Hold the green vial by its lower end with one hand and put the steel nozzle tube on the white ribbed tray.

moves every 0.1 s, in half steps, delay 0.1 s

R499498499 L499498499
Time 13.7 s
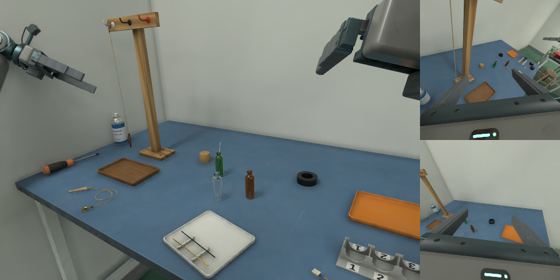C521 R554518347515532594593527476128e529561231 L406530463588548496518459411128e326562414

R493506510499498499500 L511506495503502500500e496500499
R483516528496492499495 L528518489504502501496e486498494
R469530555493486496500 L551536484508504503500e492506491
R459540576490482496485 L570550480510506504488
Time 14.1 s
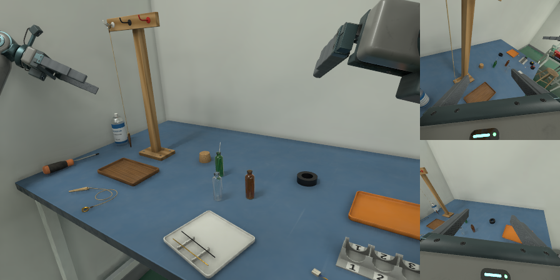C521 R553519349513533593594526478123e529562232 L408531462588548496518460410124e325562414

R449548594489478494500 L588560476513508504500
R441552606486474494485 L602566471513510504487
R437554613485472493500 L609568469515510505500
R434552616485472493485 L612570467517512506488e567536488
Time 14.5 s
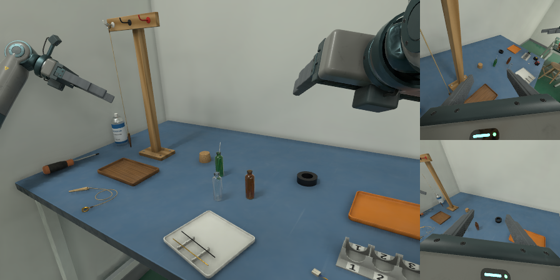C521 R545527364503539592597522488093e531562243 L422541459586551495515466407099e328565412

R433552618485472493500 L614570465517512506500
R433552618485472493485 L615570464517510506488
R434554619483472491500e495494622 L614572465515510505500
R436554618485472493486e491492623 L614570465515510505488
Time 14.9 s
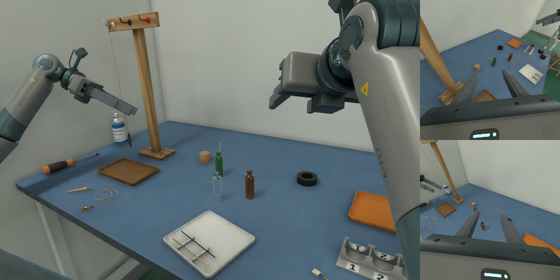C521 R535536383491547588598518501063e533562260 L441553454584554495510475404075e338570411

R434556616486472491500e486490621 L612572467517510506500
R436558615486472491485e485484617 L614574468517510506488
R434560613486472491500e481482616 L612576470517510506500
R437564611485472493496e475478616 L611578471517512506497
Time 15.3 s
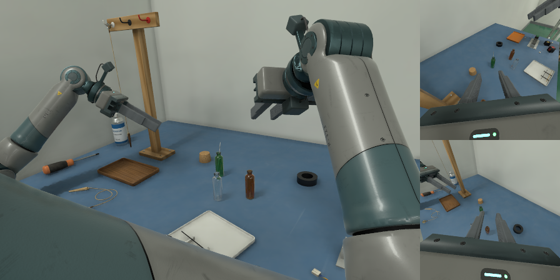C521 R525545402480555581598514515034e531560279 L459565449582557495505484401051e349575408

R437570608485472493500e470478613 L608580474517510506500
R439576604485472493500e467476610 L607582475517510506500
R443578594486474491500e466478600 L598582478515510505500
R449576580487476493500e464480590 L585578482514508506500
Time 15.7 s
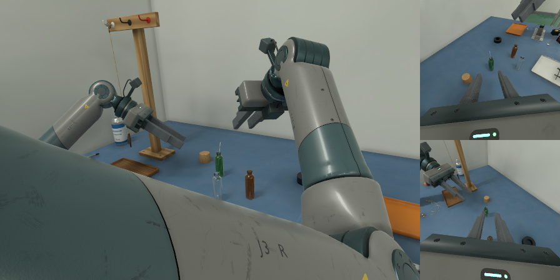C521 R515557420470563572595512529030e527557296 L476578445579560495499493400048e361578405

R458570563489480494500 L571568487513508504500
R467560546492484494500 L555556491510506504500
R477544531493488496500 L537540492507504502500
L520522495
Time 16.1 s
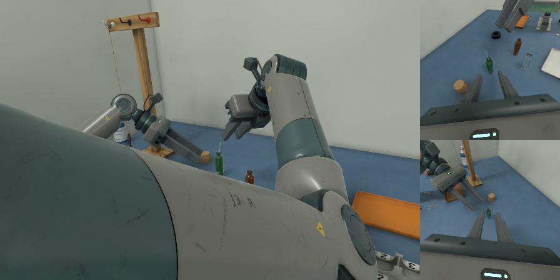C521 R509568430464568564591512539030e522554308 L488589443578563495495499400048e370580403

R494510506499498499500
hold
hold
hold
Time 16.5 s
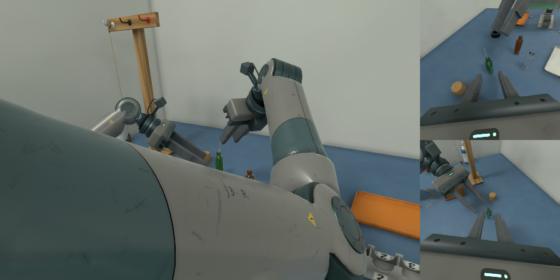C521 R508570432463569562591511541030e521554311 L489591443578563495494500400048e371580402

hold
hold
R500496497
R499494496 L499496496
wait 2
R500498497
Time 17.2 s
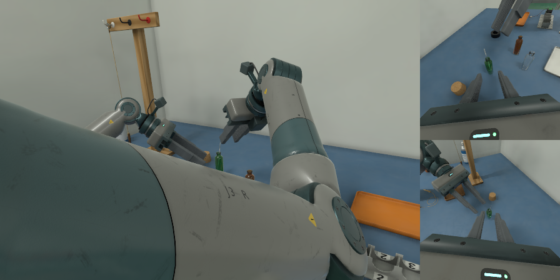C521 R508570432463569562591511541030e521554311 L489591443578563495494500400048e371580402

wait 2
R493508507 L511506497
R484520518501500501500 L524516499
R477532531 L538528496
R474540536504500501500 L545534498
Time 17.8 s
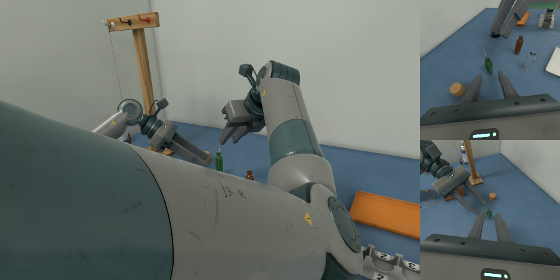C521 R507572434463569563591511541030e520554312 L491593443578563495494500400048e372580402

R475540538 L545536495
R477538534 L541532497501500501500
R480528528 L534526495e537500489
R484522521 L527520496
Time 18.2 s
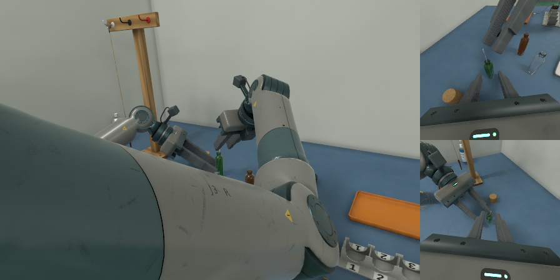C521 R503579440463568563590511541030e516555315 L498598443577563495494500400048e378580400

R491514514 L517512497
hold
hold
R499498499500500500494 L500498497500500500487
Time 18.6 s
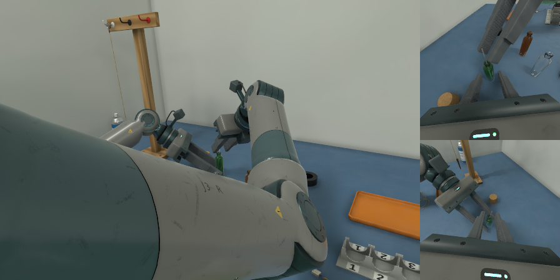C521 R502581442463568564590511541030e513556317 L501601442577563495494500400048e381580399

hold
hold
hold
R500496497500500500491 L499498499500500500486
hold
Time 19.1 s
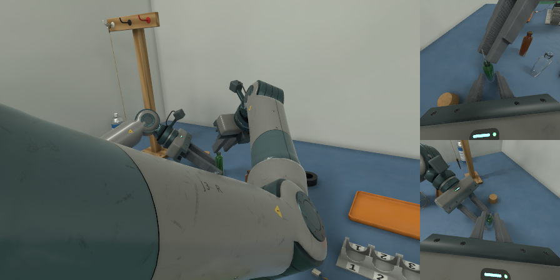C521 R501581442463568564590511541024e513556317 L501601442577563495494500400035e381580399

R500498497500500500485 L499498499500500500495
hold
hold
hold
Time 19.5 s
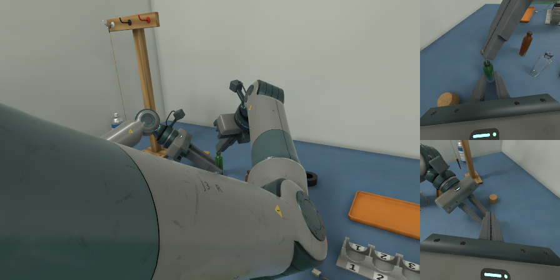C521 R502581442463568563590511541001e513556318 L501601442577563495494500400024e381580399

R497496497501500496500
R497492497504500493500
R496484496506500489500
R496476496507500487500
R496464496507500487500
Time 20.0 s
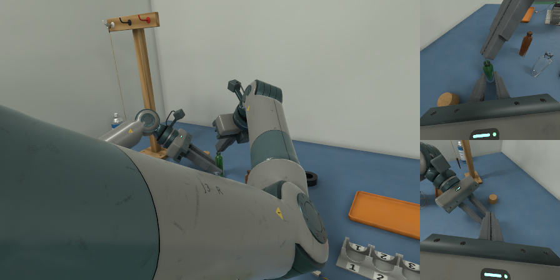C521 R501581442465568564591508541001e514556317 L501601442577563495494500400024e381580399

R496454496506500489500
R497442497
R497434497503500494500e508478514
R497428497
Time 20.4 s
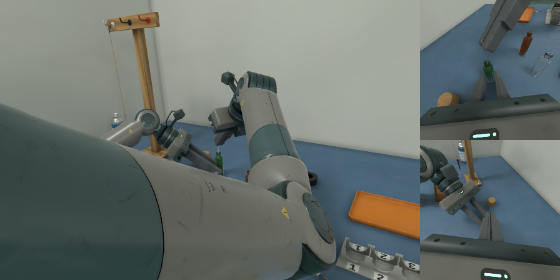C521 R501574442469568567591501541001e515555316 L501601442577563495494500400024e381580399

R497426497
R499424499500500500500
R500430497
R500450497
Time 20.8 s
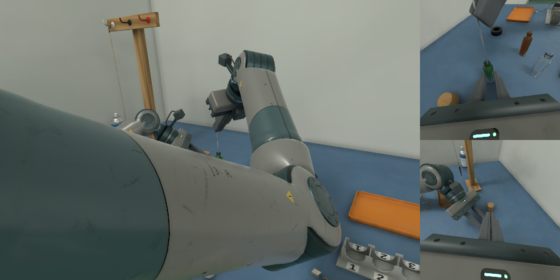C521 R501563442470568567591500541001e517551318 L501601442577563495494500400024e381580399

hold
hold
hold
hold
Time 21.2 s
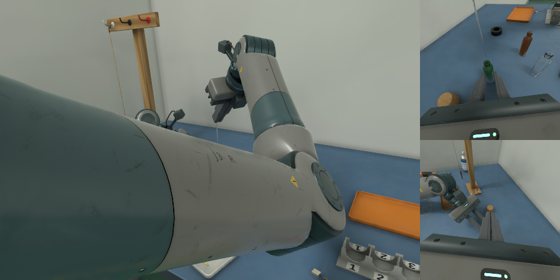C521 R501557442470568567591500541001e518548319 L501601442577563495494500400024e381580399

hold
R499496476494512514500
R499496450484528529500
R501498421474544548500
R502500398465558562500e499548450
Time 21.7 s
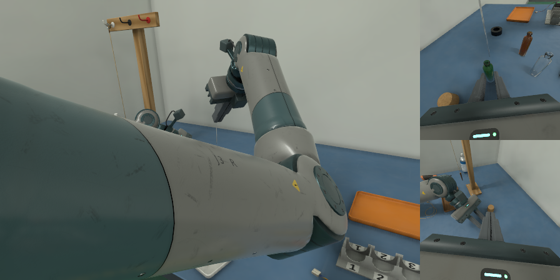C521 R501557439469568567593507536001e519549318 L501601442577563495494500400024e381580399

R501504383459566570500e495558443
R502512373453574576500e491562439
R501518368450578578500e488564436
R501524368448580578500e484562435
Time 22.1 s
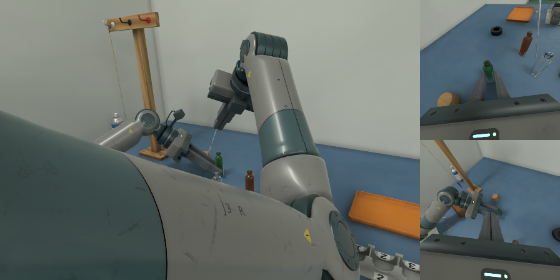C521 R501558422467570564590543499001e519558309 L501601442577563495494500400024e381580399

R501530368446580577500e479562435
R501536368445580575500e490554423
R501544371443582574500e499546412
R502550373445584573500e516534396
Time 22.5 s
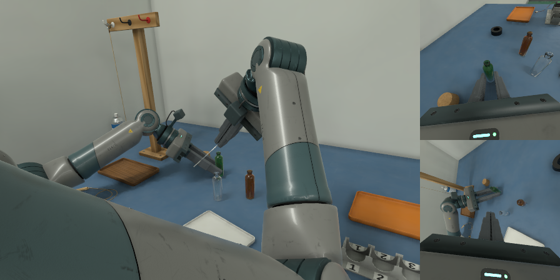C521 R501562402464572559554568450001e516568298 L501601442577563495494500400024e381580399

R502560378444584571500e518528389
R499568384442584570500e516524384
R498580394441584568500
R499590407441584565500
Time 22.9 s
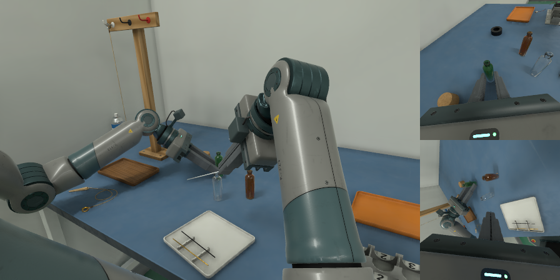C521 R502571383461574555496558419001e518573280 L501601442577563495494500400024e381580399

R499596424444580560500
R500596445448574553500
R499584465457562544500
R498568480465548533500
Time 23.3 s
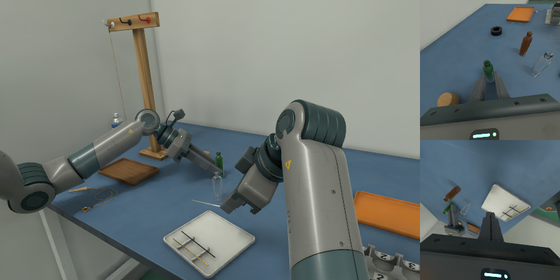C521 R502586370459576549445522420001e513580267 L501601442577563495494500400024e381580399

R497544489478532521500
hold
hold
hold
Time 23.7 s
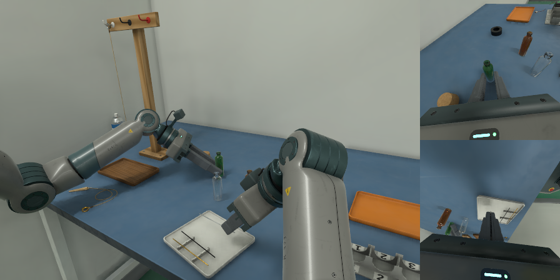C521 R502595367457577547427501432001e508584265 L501601442577563495494500400024e381580399

hold
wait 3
R499496501
hold
hold
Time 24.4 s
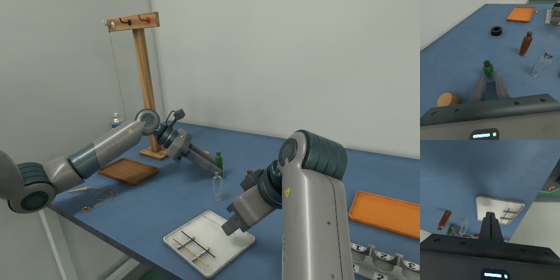C521 R502595367458577547426500433001e508584265 L501601442577563495494500400024e381580399

R497498500
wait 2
R499510499
R499520499
R497528497
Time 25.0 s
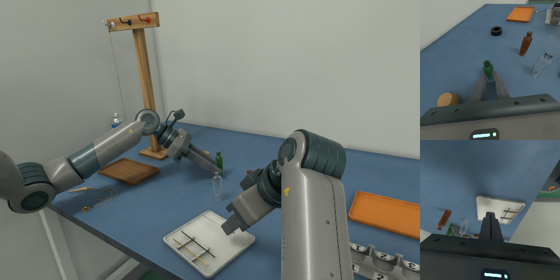C521 R502595368458577547426500433001e508584265 L501601442577563495494500400024e381580399

R499528499499500499500
R500524497
R500520497
hold
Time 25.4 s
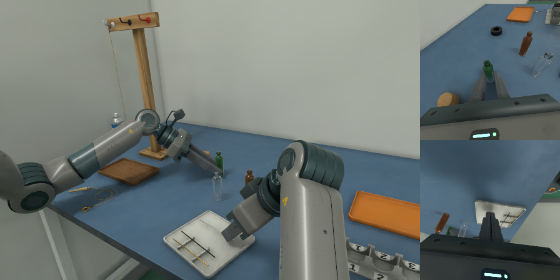C521 R502599368458578547426500433001e506585264 L501601442577563495494500400024e381580399

hold
hold
hold
R497500500500500500513
